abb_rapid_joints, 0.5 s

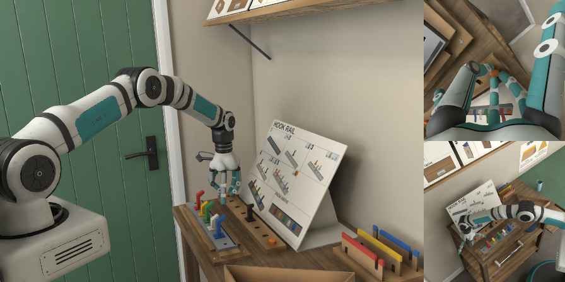R joints -9 66 53 0 60 46, 766 110 33, 1 1 -100, 80 -60 0, 16, tips 0 -15 147, 110 -36 132, 10 13 147, -10 13 147, -112 -37 129. Torso joints 774. Base. Camera -218 -756 548, 71 66 -24, 67 -74 -7
MoveAbsJ [-8.7,65.9,53.2,0.4,60.3,45.6], vmax, fine, tool0;
g_MoveTo 15.9;
Set_thumb [0.0,-15.1,147.0];
Set_index [110.1,-36.0,131.7];
Set_middle [9.9,13.1,147.0];
Set_ring [-9.8,13.1,146.9];
Set_little [-112.2,-36.5,129.4];
Set_torso [773.7];
Set_base [0.0,0.0,0.0];

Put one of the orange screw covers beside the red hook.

MoveAbsJ [-9.4,57.7,61.8,0.3,60.0,46.3], vmax, fine, tool0;
g_MoveTo 0.2;
Set_thumb [0.0,-4.3,140.4];
Set_index [99.7,-32.5,140.5];
Set_middle [3.1,4.3,141.2];
Set_ring [-3.2,4.1,141.3];
Set_little [-100.5,-32.7,138.6];
